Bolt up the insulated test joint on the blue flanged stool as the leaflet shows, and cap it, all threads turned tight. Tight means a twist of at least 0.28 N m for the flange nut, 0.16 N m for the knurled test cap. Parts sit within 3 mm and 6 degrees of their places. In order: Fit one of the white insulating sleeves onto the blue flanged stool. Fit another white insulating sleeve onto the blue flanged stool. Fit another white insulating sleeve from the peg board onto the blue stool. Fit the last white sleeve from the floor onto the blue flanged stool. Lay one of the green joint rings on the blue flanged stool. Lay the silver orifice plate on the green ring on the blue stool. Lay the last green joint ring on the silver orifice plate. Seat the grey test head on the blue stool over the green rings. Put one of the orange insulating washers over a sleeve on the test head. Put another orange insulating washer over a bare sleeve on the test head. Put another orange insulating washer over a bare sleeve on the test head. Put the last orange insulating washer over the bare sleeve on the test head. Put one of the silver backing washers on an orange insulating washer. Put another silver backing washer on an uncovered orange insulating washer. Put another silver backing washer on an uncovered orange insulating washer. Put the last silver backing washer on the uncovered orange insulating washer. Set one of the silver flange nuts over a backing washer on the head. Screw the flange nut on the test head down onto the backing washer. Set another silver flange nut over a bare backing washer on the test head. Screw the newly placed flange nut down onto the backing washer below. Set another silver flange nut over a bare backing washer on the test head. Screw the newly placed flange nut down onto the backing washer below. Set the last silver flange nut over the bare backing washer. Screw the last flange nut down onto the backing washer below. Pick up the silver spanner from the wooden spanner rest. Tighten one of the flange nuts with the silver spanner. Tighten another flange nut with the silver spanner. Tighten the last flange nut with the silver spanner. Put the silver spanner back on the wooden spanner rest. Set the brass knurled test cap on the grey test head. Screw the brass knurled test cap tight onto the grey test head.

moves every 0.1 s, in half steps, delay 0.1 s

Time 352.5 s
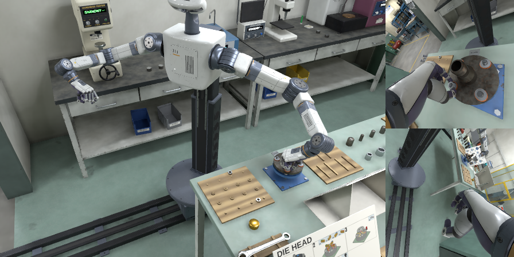C537 R357722595495597475598500481022t516521607i517572608m507544574r490540566l478539560e374690675 L605750499500600500591500458012t515472624i516434626m507456568r490459561l478460555e619686563

Lt500501500i499498500m500500502r500500502l501500502
Lm500501503
Lm500501504r500500502
Lr500500502l500500502
Lt500501501m499500502
Lm499500502r500500502l500500502
hold
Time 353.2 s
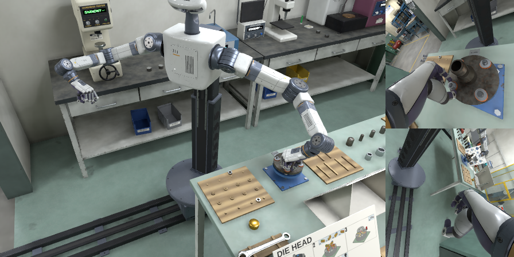C537 R356722595495597475598500481022t516521607i517572608m507544574r490540566l478539560e374690676 L605750499500600500591500458014t515474625i515432626m506457574r491459565l479461559e619686563

hold
L500502500500468500500
L500502500500434500500
L501502503500412500500
L501498503500410500500e500532582
L500500500500410500500
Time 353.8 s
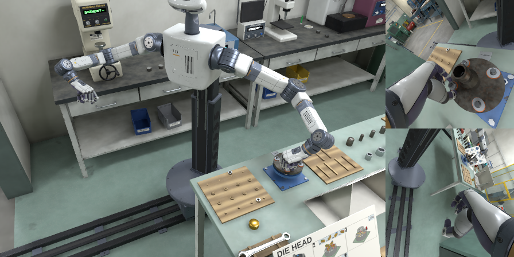C537 R357722595495597475598500481022t516521607i517572608m507544574r490540566l478539560e374690676 L605750499500600500600500499014t515474625i515432626m506457574r491459565l479461559e619693576

L500500500500416500500t500493500i500506500
L500500500499444502500
Lt500494500i500507500
Lt501491497i501510497
L501502498500502500500m500499499r500500499l500500499
